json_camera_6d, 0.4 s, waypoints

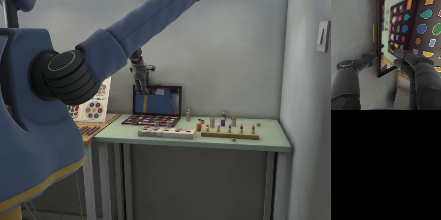R -108 -125 1760, 17 60 78, -18 80 -57, 45, tips 0 -35 177, 15 33 178, -15 33 178. Base. Camera 459, -1 -97 -24
{"arm": {"position": [-0.108, -0.125, 1.760], "rotation": [0.968, 0.047, -0.247, -0.184, 0.801, -0.570], "gripper": 0.045, "thumb": [0.000, -0.035, 0.177], "index": [0.015, 0.033, 0.178], "middle": [-0.015, 0.033, 0.178]}, "base": [0.000, 0.000, 0.000]}

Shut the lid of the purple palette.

{"arm": {"position": [-0.112, -0.123, 1.746], "rotation": [0.968, 0.046, -0.247, -0.184, 0.800, -0.571], "gripper": 0.044, "thumb": [0.000, -0.033, 0.176], "index": [0.015, 0.033, 0.179], "middle": [-0.015, 0.033, 0.178]}, "base": [0.000, 0.000, 0.000]}
